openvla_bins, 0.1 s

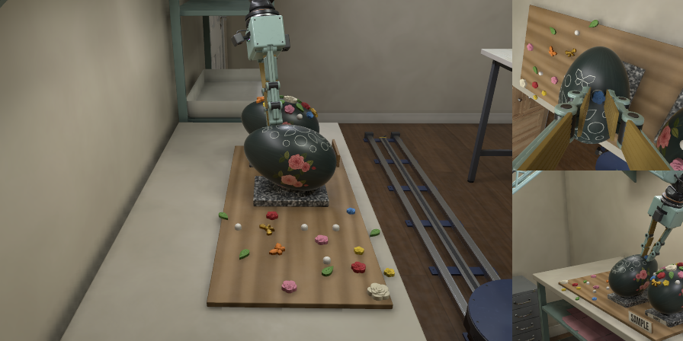R 45 -138 1161, 11 99 -2, -14 4 99, 25. Base. Camera 1446, -1 -90 -43

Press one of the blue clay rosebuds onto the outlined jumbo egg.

128 128 128 128 128 128 51 128 128 128
